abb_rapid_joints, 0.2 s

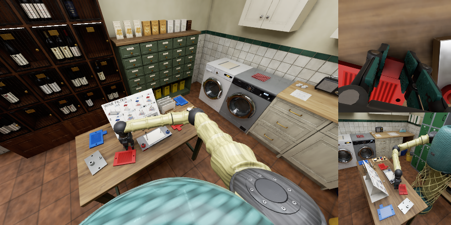R joints 63 22 93 100 64 87 91, 647 81 20, 0 0 -100, -22 -98 0, 31. Torso joints 825. Base. Camera 126 -32 817, 66 -27 -70, -38 -92 0
MoveAbsJ [63.4,21.8,92.7,99.8,64.3,86.9,90.9], vmax, fine, tool0;
g_MoveTo 31.3;
Set_torso [825.2];
Set_base [0.0,0.0,0.0];

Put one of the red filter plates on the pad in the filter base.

MoveAbsJ [64.1,22.0,92.9,100.5,65.0,87.5,91.0], vmax, fine, tool0;
g_MoveTo 21.5;
Set_base [0.1,0.0,0.0];
